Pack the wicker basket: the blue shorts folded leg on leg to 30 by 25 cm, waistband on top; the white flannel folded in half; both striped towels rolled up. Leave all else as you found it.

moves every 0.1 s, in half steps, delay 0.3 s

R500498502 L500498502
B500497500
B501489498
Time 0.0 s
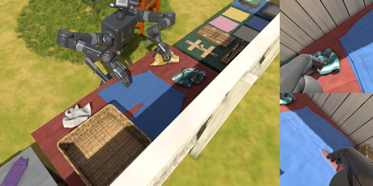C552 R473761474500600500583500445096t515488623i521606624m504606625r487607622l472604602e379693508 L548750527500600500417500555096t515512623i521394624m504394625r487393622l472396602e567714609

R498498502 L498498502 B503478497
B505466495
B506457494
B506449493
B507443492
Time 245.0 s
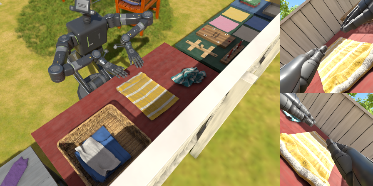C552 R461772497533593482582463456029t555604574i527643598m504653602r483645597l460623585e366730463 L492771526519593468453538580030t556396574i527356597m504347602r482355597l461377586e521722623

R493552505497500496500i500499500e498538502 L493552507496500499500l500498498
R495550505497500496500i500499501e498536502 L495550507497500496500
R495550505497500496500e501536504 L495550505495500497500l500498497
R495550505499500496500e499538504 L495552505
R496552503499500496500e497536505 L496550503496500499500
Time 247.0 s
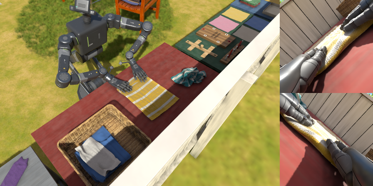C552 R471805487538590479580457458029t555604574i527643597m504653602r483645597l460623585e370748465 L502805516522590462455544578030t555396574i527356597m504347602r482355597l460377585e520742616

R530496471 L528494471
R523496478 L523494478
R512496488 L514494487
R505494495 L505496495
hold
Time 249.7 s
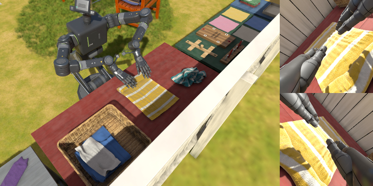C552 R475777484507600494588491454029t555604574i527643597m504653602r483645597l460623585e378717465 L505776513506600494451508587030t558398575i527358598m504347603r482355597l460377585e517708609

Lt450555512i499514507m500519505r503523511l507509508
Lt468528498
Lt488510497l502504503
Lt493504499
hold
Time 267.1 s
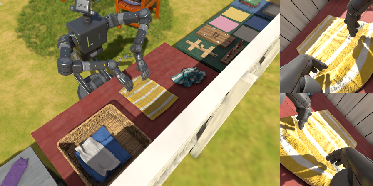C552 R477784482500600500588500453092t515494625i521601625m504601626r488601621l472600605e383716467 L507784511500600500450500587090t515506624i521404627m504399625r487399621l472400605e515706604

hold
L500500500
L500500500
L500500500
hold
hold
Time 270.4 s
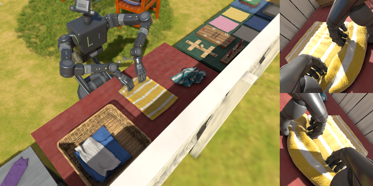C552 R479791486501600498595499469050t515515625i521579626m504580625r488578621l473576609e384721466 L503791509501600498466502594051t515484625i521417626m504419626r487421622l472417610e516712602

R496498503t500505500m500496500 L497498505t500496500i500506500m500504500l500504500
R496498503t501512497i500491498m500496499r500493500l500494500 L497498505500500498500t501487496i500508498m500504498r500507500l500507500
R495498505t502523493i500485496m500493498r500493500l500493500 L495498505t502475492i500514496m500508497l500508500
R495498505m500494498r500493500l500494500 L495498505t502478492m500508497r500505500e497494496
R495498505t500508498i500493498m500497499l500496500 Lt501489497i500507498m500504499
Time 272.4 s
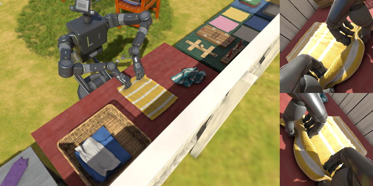C552 R477791489503600497595497469017t515530624i521561626m504562625r487556621l472557610e382721466 L500791512503600497466504594018t516470624i521436626m504438625r487442622l472440609e516711604

Lt500499500
Rt500498500i500501500m500503500r500503501l500503501 L500498500t499502501i500498500m500497501r500497500l500497501
R500496500497500496500t499486502i500515502m499515502r500512502l497516502 L500496498497500496500t499514502i500486502m500485502r500488502l499487502
R502494498495500495500t499473501i500527501m500523501r500532501l498529500 L502494498495500495500t499527501i500473501m500476502r500468501l499476501
R504492497493500493500t500472500i500527500m500525500r500534499l501532496 L502492498493500493500t500528499i500472499m500475500r500466499l499471497
R506490497493500493500i500520498m500517499l502521496 L506490497493500493500m500483499l501482496
R506490497493500493500m500512498r500512498l503509497 L505488495493500493500m500489498l502487496
R505488495495500493500t500497499m500506499l501504498 L505486495493500493500
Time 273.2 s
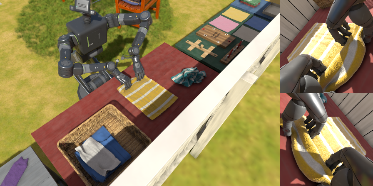C552 R477791488504600496595495469045t515516626i521576627m504576627r487570624l469574612e382721466 L500791511504600496466505594046t515484626i521422627m504424627r487428624l471426612e516712604

R505486493493500493500l500503499 L505486495493500493500l501498499
R505484493493500493500l500502499 L505484495493500493500l500499500
R507482493492500491500 L507484493493500493500
R509482490492500491500 L509482490493500493500
R511482490493500493500 L511484490493500493500
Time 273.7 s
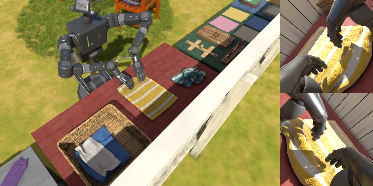C552 R479788487510599491595488470083t515498624i521595625m504596625r487596622l472596606e382722466 L502788510510599490467513593083t515502624i521404625m504404625r487404622l473404606e517713605

R510484488493500493500l500499501 L512484490493500493500
R512486488493500495500 L512488488495500493500
R514488486495500495500l500501500e509496503 L514488486495500495500
R516488485495500495500 L513488484495500495500e496494490
R517490483 L517488483
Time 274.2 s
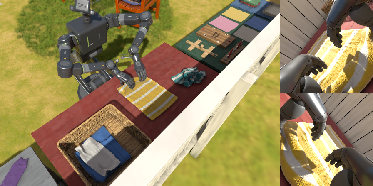C552 R482784484517597484593479471083t515498624i521595625m504596625r487596622l472596606e381722465 L505784507516597484468521592083t515503624i521404625m504404625r487404622l472403606e517713606

R517490483497500496500 L517490483497500496500
R519492483 L519494483498500498500
R519496483498500498500 L519496481
R521498480 L521496480
R521498478 L521498480
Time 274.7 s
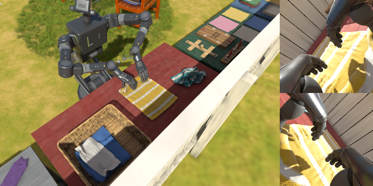C552 R485783480519596482593476471083t515498624i521595625m504596625r487596622l472597606e383721466 L508783503519596482468524592083t515503624i521404625m504404625r487404622l472403606e517712604

R519498481 L521500480
R519500483 L517500481
R517502483 L515500483
R517502483e517500505 L517500483
R516500485e515496506 L516502485
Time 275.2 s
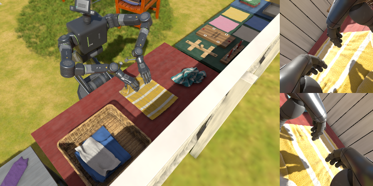C552 R491782475520596481593475472083t515498624i521595625m504596625r487596622l472597606e385722467 L514782498520596481468525592083t515503624i521404625m504404625r487404622l472403606e516713601

R512500488 L514502487
R509494490502500500500 L509494492500500500500
R503486495503500504500 L504484497502500502500e493480493
R500472498505500505500 L498472500505500505500
R498464502507500507500 L498464500507500507500
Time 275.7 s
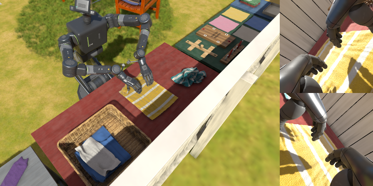C552 R495783471520596481593475472083t515498624i521595625m504596625r487596622l472597606e389721468 L518783494519596481468525592083t515503624i521404625m504404625r487404622l472403606e515714598

R493464507510500509500 L495466505508500509500
R488472514508500509500 L488472512508500509500
R476482524508500509500 L476482524507500507500
R465490534507500507500e481484497 L466488536509500507500
R465492534505500505500 L465492534507500505500
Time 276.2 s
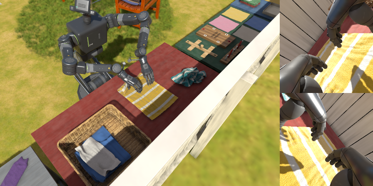C552 R495777471515598486594482470083t515498624i521596625m504596625r487596622l472597606e389716469 L518777494515598485467519593083t515503624i521404625m504404625r487404622l472403606e513707597

L479494522
R493498507
L500500502
hold
R497498505t500503500i500497500m500497500r500497500l500498501 L496498503t500497500i500503500m500503500r501502500l500502501
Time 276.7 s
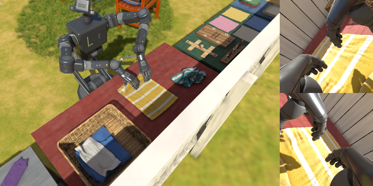C552 R489776477510599490594487470083t515498624i521596625m504596625r487596622l472597606e386713468 L512775500511599490467513593083t515503624i521404625m504404625r487404622l472403606e513704601

R486496513500502498500t500509500i500492500m500492500r500491500l500493503 L490498512498498500500t500491500i500509500m500509500r501508500l500507503
R473498521497504496500t500512500i500488500m500488500r500488500l500489503 L482498523495496497500t500488500i500512500m500512500r500512500l500511503
R457502532495506493500t500512500i500488500m500488500r500488500l500489502 L470504541493494495500t500488500i500512500m500512500r500512500l500511502e509500527
R446508540492506491500t500502500i500499500m500497500r500495500l500495500 L462508551490494491500t500498500i500501500m500503500r500506500l500505500
R442514542492508489500t500510500i500496500m500498500r500495500l500496500 L460514553488492492500t500491500i500505500m500502500r500505500l500504500
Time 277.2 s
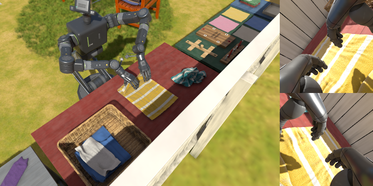C552 R488776477510599490594487470076t515501624i521592625m504592625r487592622l472594607e385714468 L511776500510599490466513593076t515499624i521408625m504408625r488407622l472406607e513704601

R448520539492508489500t500501500m500498500r500498500l500499500e476520492 L462518549488492492500t500499500i500503500m500502500r500502500l500501500
R461526531492508489500t500504500i500495500m500495500r500497500l500497500 L470524540488492492500t500496500i500505500m500505500r500503500l500503500
R471530523490508489500t500503500m500499500 L479528530488492492500t500493500i500504500m500503500
R480536515492506489500t501517497i499492499m500496499 L485536519490494491500t501479497i500510499m500505499
R488540510492504491500t500501500i500499500m500498500 L489540510493496493500t500499500i500501500m500501500
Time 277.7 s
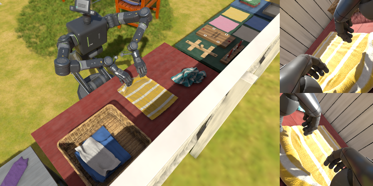C552 R477778485517597484591478465052t515514625i521581626m504582625r487580622l472582609e378717465 L504778510517597483462522590052t515486624i521419625m504418625r488420622l472418609e516707608

R493538505 L493540505495498495500t500506500e504532487
R497530505497500496500 L496532503495500497500
R501516504 L498518502
R500506502
R500500502498500500500
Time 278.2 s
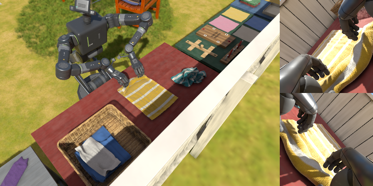C552 R473788488524594477587469463045t515518624i521577625m504578625r487579622l472580609e378726464 L500788514524594477460532586044t515482624i521423625m504422625r488421622l472420609e518717608

hold
R498498502
hold
R498498500t500505500i500495500m500495500r500495500l500496500 Lt500495500i500505500m500505500r500505500l500504500
L500498500
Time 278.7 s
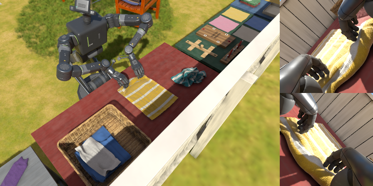C552 R473789489525594476587468463047t515516624i521578626m504578625r487579622l472580609e378727464 L500789515524594476460533586046t515484624i521423625m504422625r488421622l472420609e519718608

Ri500495500m500495500r500495500l500496500 Li500505500m500505500r500505500l500504500
R500498500t500504500i500494500m500495500r500495500l500495500 Lt500496500i500505500m500505500r500505500l500504500
Rt500504500i500494500m500495500r500495500l500495500 Li500505500m500505500r500505500l500505500
Rt500504500i500494500m500495500r500495500l500495500 Lt500497500i500505500m500505500r500505500l500505500
Rt500505500i500494500m500495500r500495500l500495500 Lt500497500i500505500m500505500r500506500l500505500
Rt500505500i500494500m500495500r500495500l500495500 Lt500496500i500505500m500505500r500506500l500505500
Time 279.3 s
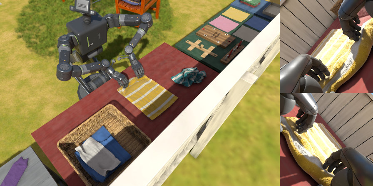C552 R473789489525594476587468463035t515521625i521572626m504572625r487573622l472575609e378727464 L501789514524594476460532586035t515479624i521429625m504428625r488428622l472425609e519718607

Rt500505500i500494500m500495500r500495500l500495500 Lt500496500i500505500m500505500r500506500l500505500
Rt500505500i500494500m500495500r500495500l500494500 Lt500496500i500505500m500505500r500506500l500505500
Rt500505500i500494500m500495500r500495500l500494500 Lt500496500i500505500m500505500r500506500l500506500
Rt500505500i500493500m500495500r500495500l501494500 Lt500496500i500506500m500505500r500506500l500506500
Rt500506500i500493500m500494500r500495500l501494500 Lt500495500i500506500m500505500r500506500l500506500
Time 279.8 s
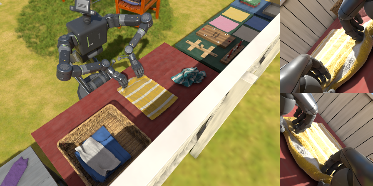C552 R473789488525594476587468463020t515528625i521562626m504564625r487564622l472567609e378727464 L501789514524594476460532586022t515474624i521437626m504436625r488437622l472433609e519718607

Rt499506500i500492499m500494500r500495500l500494500 Lt499495500i500507500m500505500r500506500l500506500
Rt499508499i500490497m500494499r500495500l500494500 Lt499494500i500508499m500506500r500506499l501506500
Rt499504499i499492498m500493499r500494500l500494500 Lt499494500i500509499m500506500r500506499l501506500
R498500500i499495499m500492499r500494500l500494500 Lt499492499i500509498m500506499r500505500l500506500
Rm500492498r500494500 Lt499496499m500507499l500505500
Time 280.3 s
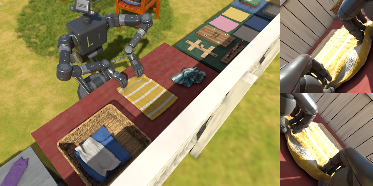C552 R473789488525594476587468463009t516532626i522556627m504557627r487556622l472557609e378727464 L501789514524594476460533586011t516469625i521443627m504443626r488446622l472442609e519718608

Rt500513496i499492497m500495497 Lt500489497i499507497m500504498
Rt502528490i498485494m501493495 Lt501475491i498514494m500507496
Rt504540483i498479491m501489494 Lt503462483i497521490m501509494
Rt505543479i498478489m501487493 Lt504460480i497524489m501511494
hold
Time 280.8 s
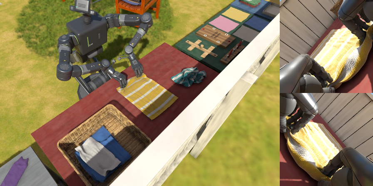C552 R473789488525594476587468463007t515530626i521552626m503553627r487548622l472549610e378727464 L501789514524594476460533586005t516469626i522448626m504449626r488452622l472451610e519718607

L500502500
R500500500
L500502500t505464482i497526488
R500502500 L500502500
Lm502509495
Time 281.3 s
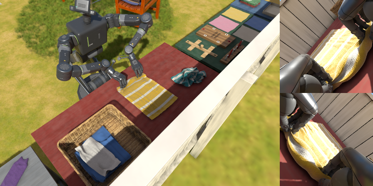C552 R473789488525594476587468463004t516534625i521553626m501553626r487548622l472549610e378727464 L501789514524594476460532586000t515462624i521447627m503451625r488453622l472451610e519718607

R500502500 L502504500
R500502500
hold
R502504500 L502504500
Re504496501
L502506500
R500504498
L502506500
L502506500
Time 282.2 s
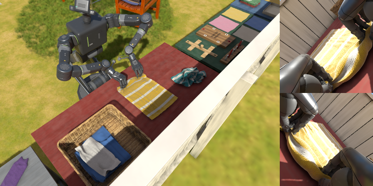C552 R473790488525594476587467463004t516534625i521552626m501553626r487548622l472549610e378728464 L501790514524594476460533586000t515461624i522446627m502452624r488453622l472451610e519718607

R502504498
R502506498 L502506500
hold
hold
hold
hold
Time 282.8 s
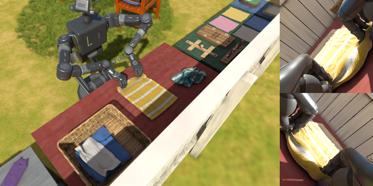C552 R473790488525594476587467463003t516534625i521552626m501553626r487547622l472549610e379727464 L501790514524594476460533586000t515461624i522446627m502452624r488453622l472451610e518719607

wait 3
R502502498505500503500 L504504499505500503500
R501496496508500509500 L504500497509500507500
R505490493513500514500 L507492495514500512500
R507484493517500519500 L507486495517500517500
R509480490522500521500 L509482492520500521500
R507478493522500523500 L509478492522500523500e484446487
R509478492522500523500e516460510 L511478490522500523500e485450482
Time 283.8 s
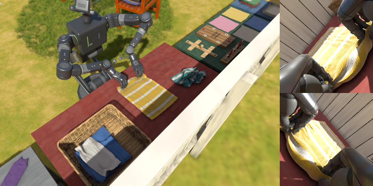C552 R474789487519596481589475462004t516534625i521552626m501553626r487547622l472549610e379725465 L501789513519596482459525588000t515461624i522446627m502452624r488453622l472451610e518716607

R511478490522500523500t504541480e520460511 L512478490522500523500m501503499
R514478486522500523500i497477489 L514480487522500523500
R516484485522500523500 L514484486522500523500
R518484485522500521500 L515484483522500523500
R518486485521500519500 L515486483522500521500
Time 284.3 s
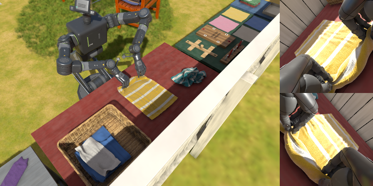C552 R476785485501600499591499459003t516534625i521552626m501552626r487547622l472549610e382716466 L504785512501600499456501590000t515459624i522446627m504458622r488453622l472451610e515706604

R512490488517500515500 L512490488517500515500
R509494492512500512500 L507492491512500512500
R504496497 L504496497
R500498500503500504500
hold
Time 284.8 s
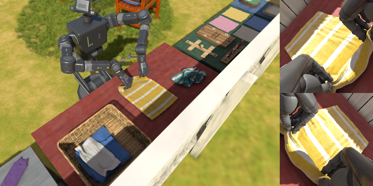C552 R479782482484597516590521461003t516534626i522551626m502552625r487547622l472549610e388715469 L507782508484597516458479588000t515459624i522446627m504457622r488453622l472451610e513706598

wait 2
R498498502 L498500502
R497498505 L495498505 B502500500
R493498507 L493498507 B504500500
R489498510 L491498510 B506500500
R488500512 L488500512 B508500500
